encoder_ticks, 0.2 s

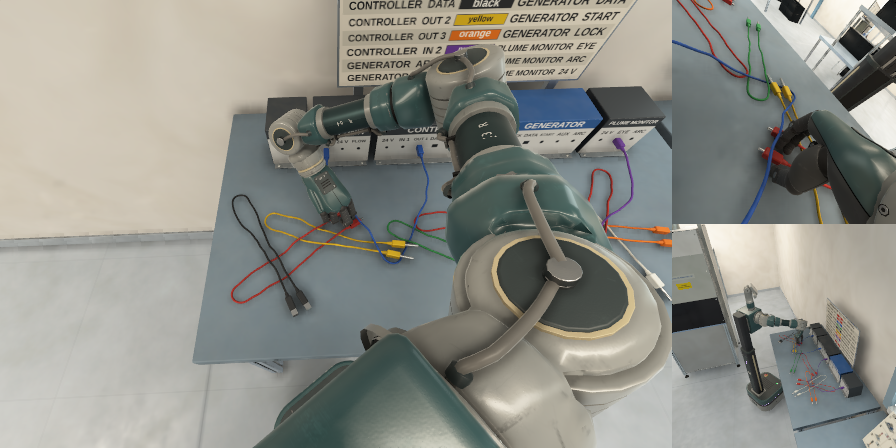R joints 72 49 -104 83 -80 97 39, 406 -287 815, -5 -12 -99, -100 4 4, 23, tips 16 28 124, 24 65 125, 6 66 125, -10 40 66, -21 39 59. Torso joints 737. Base. Head -37 60. Camera 106 -44 1441, 39 -30 -87, -61 -79 0
2866,2603,866,2993,1138,3148,2491,23,16,28,124,24,65,125,6,66,125,-10,40,66,-21,39,59,737,0,0,2048,1622,2734

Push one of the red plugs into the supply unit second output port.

2866,2602,866,2992,1138,3148,2491,14,15,32,124,24,61,125,6,61,125,-10,40,66,-21,39,59,737,0,0,2048,1623,2733
